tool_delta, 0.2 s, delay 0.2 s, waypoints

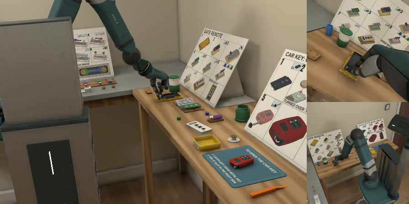R -3 478 1521, -1 97 23, 96 -5 26, 0, tips 16 39 125, 17 50 125, 7 44 66. Base. Camera 514, -2 32 95, 100 7 0

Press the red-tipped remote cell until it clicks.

R497499511501500499500t500508498i501494498m500500500 B500500500
